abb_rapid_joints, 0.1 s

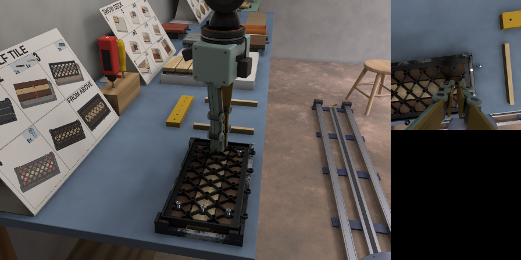R joints -8 48 123 -1 9 23, 656 83 25, 0 0 -100, -26 -97 0, 8. Torso joints 228. Camera 563 777 452, 18 -85 -50, -98 -21 -1
MoveAbsJ [-7.6,48.0,123.1,-0.5,8.8,23.1], vmax, fine, tool0;
g_MoveTo 7.5;
Set_torso [227.7];

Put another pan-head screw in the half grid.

MoveAbsJ [-7.5,48.0,123.2,-0.2,8.7,22.7], vmax, fine, tool0;
g_MoveTo 0.0;
